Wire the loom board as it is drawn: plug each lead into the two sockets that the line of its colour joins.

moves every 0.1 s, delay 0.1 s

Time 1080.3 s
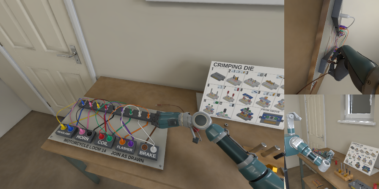C544 R523633341463552577410500457004t515534605i518562609m507545563r490542557l478541552e603608247

Ri500501499m499500506
Rt501499500m499500505r500500502l500500502
Rm500499504r500500502l500500502
R501496496m500500502
R504490488m500500502r500500502l501500502
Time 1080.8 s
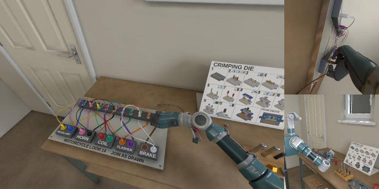C544 R523632341463551577410500457011t517529606i517566608m506544573r490541563l478539557e603608247

R507484484499501499500r500500502
R507478485497502499500
R505472492493505500500l500500501
R502467501488508500500
R500464508484510501500
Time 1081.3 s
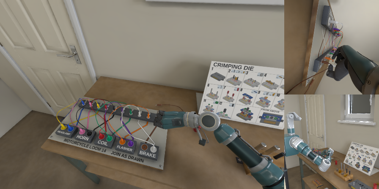C544 R527624336466555576408498460011t517528606i517566607m506543574r490541565l479539559e609602244

R500463511483510501500
R501465513483510502500e501477526
R503469517483511503500
R503477517483511503500
R501486513483510504500
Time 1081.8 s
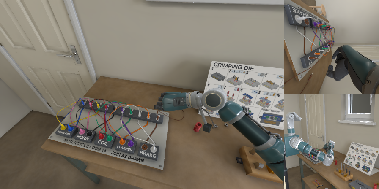C544 R529607342477575562403487480011t517528606i517566607m506543574r490541566l478539560e610591256

R500492508484510504500
R500494507484510505500
R501495507484510505500
R501496508484511506500
R501497509485511506500
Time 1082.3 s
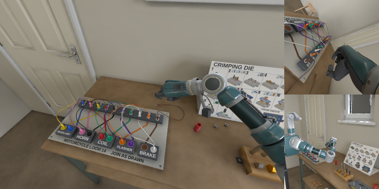C544 R530603346480589542403477503011t517528606i517566607m506543574r490541566l478539560e607587264

R501497509485511507500
R502497510485511507500
R502498510486511507500
R502498511486512507500
R502499511486513507500
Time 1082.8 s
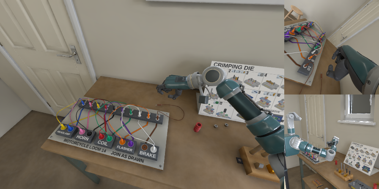C544 R531602351475595521409470529011t517528606i517566607m506543574r490541566l478539560e604585268

R503499512487513507500
R503500512488513506500
R503500512488514506500
R503501512488515505500
R503502511488515505500e499495504
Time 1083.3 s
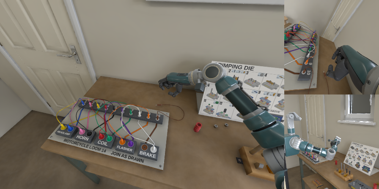C544 R533602357467594505423470556011t517528606i517566607m506543574r490541566l478539560e602584271

R502502511489515505500
R503502510489516504500
R502503509489516503500
R502503509489516503500
R501504508489516504500
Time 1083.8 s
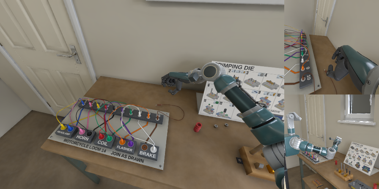C544 R535603362460591496444479580011t517528606i517566607m506543574r490541566l478539560e602582273

R501504507489516504500
R501505506489516504500
R501504506490516504500
R501506506490516504500
R502516508492513504500
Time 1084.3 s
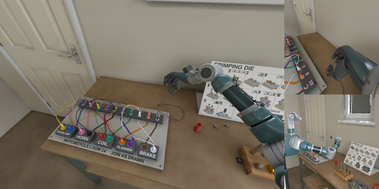C544 R536605366452587491471493595011t517528606i517566607m506543574r490541566l478539560e601581274

R503534512496507502500
R503548512e488517502
R501552507e489518500
R500545501
R499535499
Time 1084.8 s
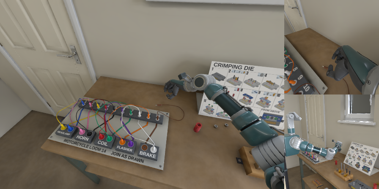C544 R537623371448585491482500598011t517528606i517566607m506543574r490541566l478539560e597587274

R499523499
R498515499
R499508499
hold
hold
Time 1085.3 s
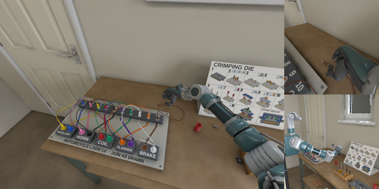C544 R537635371448585491482500598011t517528606i517566607m506543574r490541566l478539560e595593273

hold
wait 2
R493506500
R488512501499501500500
R484517501
R485517501
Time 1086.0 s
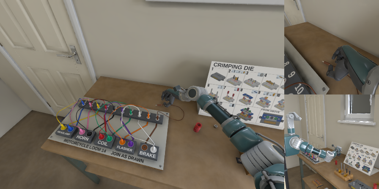C544 R535638371447585491483500599011t517528606i517566607m506543574r490541566l478539560e593594274

R489515500
R493511500
R497509500
R498508499
R498505499
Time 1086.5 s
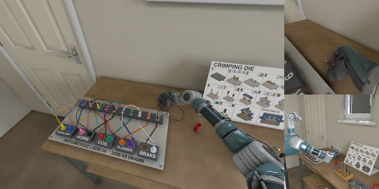C544 R531645372448585491483500599011t517528606i517566607m506543574r490541566l478539560e589597275

hold
R498501499500500499500
hold
Rt500500501
Rt500502501i500498501
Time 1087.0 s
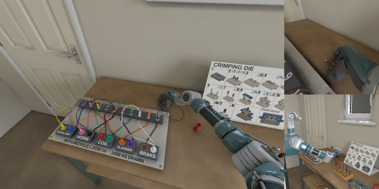C544 R531646372448585491483500599011t518528606i517566607m506543574r490541566l478539560e589597275

Rt500505500i501495500
R498502499
Ri501495500
Ri500495500
Ri500495500
Rt499502501i500495500
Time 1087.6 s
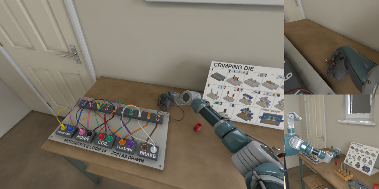C544 R531646372448585491483500599003t518533606i518559608m506543574r490541566l478539560e588597275

Rt499503500i500495500
Rt500503500i501495500
Rt500500499i501499499
Rt500505497i501495496m500500498r500500499l501500498
Rt500509495i501492494m500500497r500500497
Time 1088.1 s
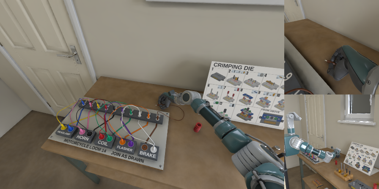C544 R531646372448585491483500599000t518534606i519555608m506543574r490541566l478539560e588597275

Rt501511495i502490494m500500497l501500497
Rt501511495m500500497r500500497
Rm500500497r500500497l501500497
R499497498i502489494m500500497
R499492498m500500497r500500497l500500498
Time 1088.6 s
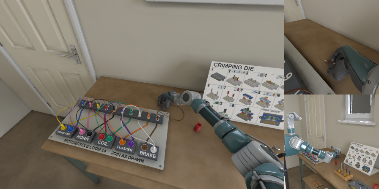C544 R531646372448585491483500599000t518536605i520555607m506544569r490540561l479539556e588597275

R499486499t501509496i502491495m500500497r500501497l500500498
R499483499t500505498i501494497m500500497l500501498
R499482499t501504499i501496498m500500497r500501497l500501498
R499484499t501504498m500500497
R499490499m500501498r500501498l500501499
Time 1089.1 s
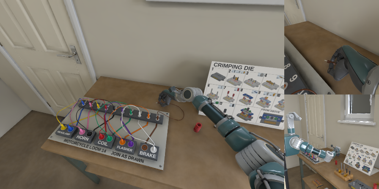C544 R531639372448585491483500599000t518535606i519555608m506544565r490541557l479540552e590595275

R499496499l500501499
hold
hold
R498491497502497498500e504493502
R497481495504494495500
R496469493506491492500
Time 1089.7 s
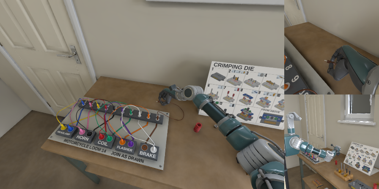C544 R531637371449585491482500598000t518535606i519555608m506545563r490542556l478541551e592593275

R495464491507488490500
R495458491509486489500t501505498i501495497m500501499r500501500l500501500
R494457491510486489500t501506497i501494496
R495456490510487489500t500504498i500495497
R495456489511487489500
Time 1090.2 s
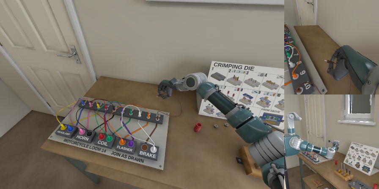C544 R530618368466594495461491592000t518535606i519555608m506545563r490543556l478542551e596584277

R495455489511486490500t501505498i501495497e507477503
R495454489512486491500e507477502
R495454488512486492500e507478501
R494455487512486493500
R493456484513486493500
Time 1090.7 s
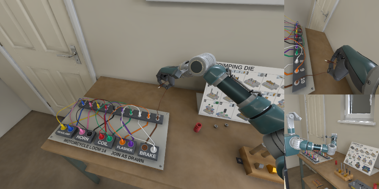C544 R529596364482598508439482577000t518535606i519554608m506546562r490543556l478542551e600573278

R492458482513486493500
R490463479513487494500
R488468477513486495500
R488475476514486496500
R488480477514486496500
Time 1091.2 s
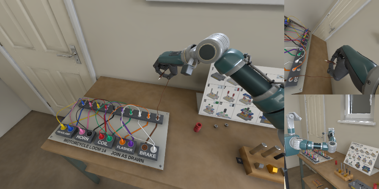C544 R525575356488596527420475554000t518535606i519554608m506546562r490543556l478542551e604565277

R488483476513485497500
R486484474513485497500
R485486472512485498500
R484488470512484498500e507501492
R484490470512484499500
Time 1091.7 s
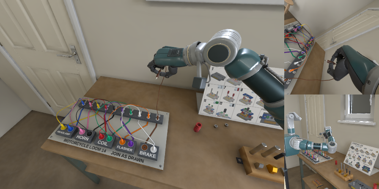C544 R519566344484587546408470525000t518535606i519554608m506546562r490543556l478542551e607566273

R485493470512484499500
R486498471511484499500
R487502472511483499500
R488506474511483499500
R489509476510483500500
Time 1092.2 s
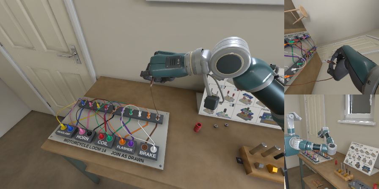C544 R512563330470577557405470491000t518535606i519554608m506546562r490543556l478542551e609569269

R491513478510483500500
R493517479510482499500
R494521481510482499500
R495524483509482499500
R496527485509482500500
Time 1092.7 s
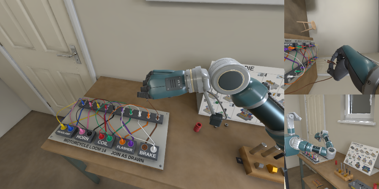C544 R507569319453567558413475457000t518535606i519554608m506546562r490543556l478542551e610579265

R497530486509482500500e498522488
R498532486509483500500
R498532487509483499500
R498532487509482499500
R498532488510482500500
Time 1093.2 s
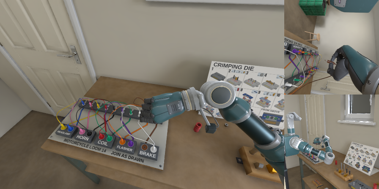C544 R506585311435558550431484429000t518535606i519554608m506546562r490543556l478542551e608591259

R498532488509482501500
R498531489509482501500
R498531490509482501500
R498533491508484501500e493512497
R498539494505490501500e495512493
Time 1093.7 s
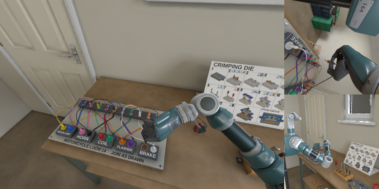C544 R505600305420549535458496409000t518535606i519554608m506546562r490543556l478542551e603601256

R499544496502496500500e496513488
R499537498
R499526499
R499515500
R499509500
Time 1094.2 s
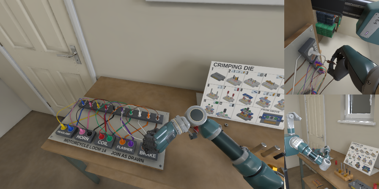C544 R504619303417547530466500406000t518535606i519554608m506546562r490543556l478542551e601607252

R499506500
R499505499
R499503499
hold
hold
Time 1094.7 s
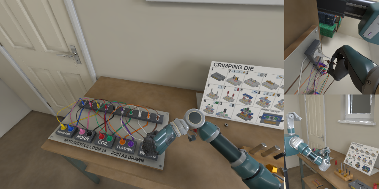C544 R505622303417547530466500406000t518535606i519554608m506546562r490543556l478542551e601608251

hold
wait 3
R498507500
R498514501499500501500
R498515501
R498511501
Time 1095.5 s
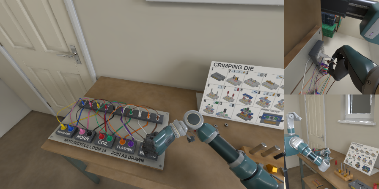C544 R504626303416546529466499406000t518535606i519554608m506546562r490543556l478542551e600609251

R498508500
R499506499
R500505499
R500505499
R499504499
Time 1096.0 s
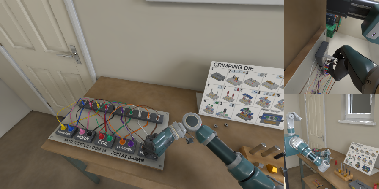C544 R504629303416546529466499406000t518535606i519555608m506546562r490543556l478542551e599611250

Rt500507497i501493496
Rt501508497i502492496
Rt501509496i502491495
Rt501510495i502490494
Rt502511494i501489493
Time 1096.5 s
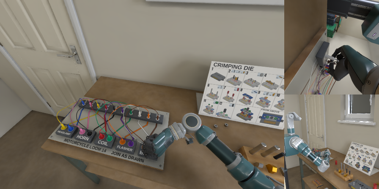C544 R504630303416546529466499406000t517536606i520555608m506546562r490543556l478542551e599611250

Rt502512494i501488493
Rt502515492i501485490m500499501
Rt504523485i504478483
R500501500t505528479i505474477
R500502500i506473477
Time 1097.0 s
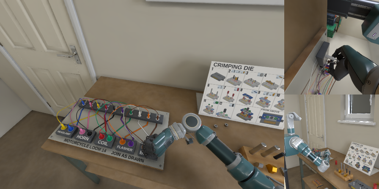C544 R504630303416546529466499406000t516536606i519555609m506545563r490543556l478542551e599611250

R499503499i507473476
R499504499t506528479
R500504500t506528478i507472475
R500504499
R500504499
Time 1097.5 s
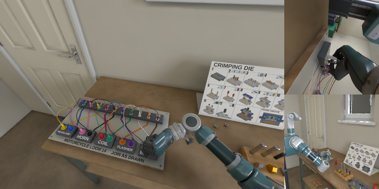C544 R504631303416546529466499406000t515538606i518556609m506545563r490543556l478542551e599611249

hold
hold
R501503499
R502502499
R502503499
R502504499
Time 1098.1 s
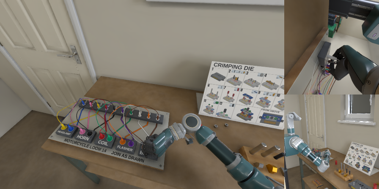C544 R505631303416546529466499406000t515538606i518556609m506545563r490543556l478542551e599611249

R502507499499500500500
R502510500
R502511500498500499500
R502512501498500499500
R502512501
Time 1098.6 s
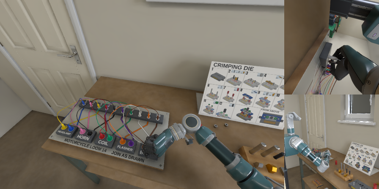C544 R505632304416546529466497406000t512540605i518557610m506545563r490543556l478542551e598612250

R502512501
hold
R501510500
R501508499499500500500e502499498
hold
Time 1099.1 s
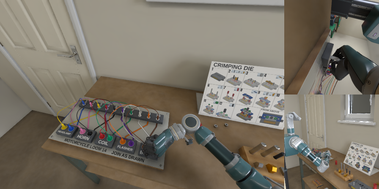C544 R505633304416546528467496406000t511540605i518557609m506544564r490543556l478542551e598612250

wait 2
R501507499
R502507500
hold
R502508500
R502509500
R502510500
R502511500
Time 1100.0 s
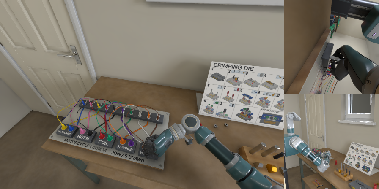C544 R505634304416546527467495406000t511540605i518557609m506544564r490543556l478542551e598611250

hold
hold
R501505499502501499500
R501501498503501498500
R501499498
R501499499
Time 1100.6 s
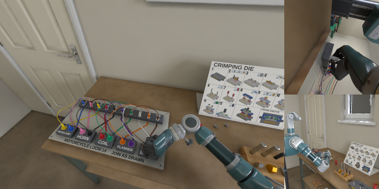C544 R505633304416547529466498406000t512540605i518557610m506544564r490543556l478542551e599611249

hold
R501500499
R501500499501500500500
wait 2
R500500499t509524482i507472477l500499500
R499500499500500500500t507512491i504484488m500500504r499500503l501498502
Rt505496499i500501496m500501507r500496505l501498506
R499500500t504491501i499508498m500499508r500498505l501498507
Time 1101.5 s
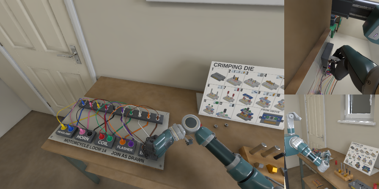C544 R505633303416546529467498406000t513539606i518556609m506544564r490543557l478541552e599611249

R498498500500500498500t504490502i499509499m500500505
R498496499500500496500t502492502i499508501m500500504r500500502
R497495499500500496500t501498500i500502500m500500505r500500502l500500502
R497495499500500496500t500501499i500499500m500500504r500500502
Rm500500501r500500502
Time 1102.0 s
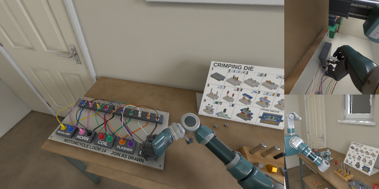C544 R505632303418550529466499406011t518529607i518566608m506544573r490540563l478539559e599610251

R498498499r500500502
Rt499500500r500500502
hold
Rt499502500i500497500
Rt500504500i501495500
Rt500504500
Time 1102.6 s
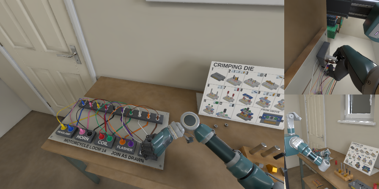C544 R504631303419551529467500406007t517531606i518563608m506544574r490540566l478539560e599610251

Rt500503500i500495500
Rt500502500i500495500
Rt500502500i500495500
Rt500502500i500497500
Rt501503498i501495497m500500499l501500499
